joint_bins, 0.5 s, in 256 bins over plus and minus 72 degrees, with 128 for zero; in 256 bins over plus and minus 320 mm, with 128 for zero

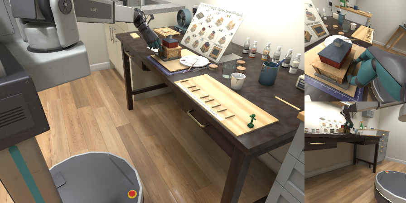R joints -29 76 190 -41 -90 147, 683 179 829, 39 -11 -91, -26 -96 1, 23, tips 15 19 122, 15 76 123, 6 36 86, -9 31 78, -18 33 70. Torso joints 667. Base. Camera -150 -777 1267, 53 65 -54, 77 -64 -2

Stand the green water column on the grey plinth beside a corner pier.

133 131 113 126 129 123 34 128 131 128 128 124 128 128 128 128 128 128 128 128 128 128 128 128 128 128
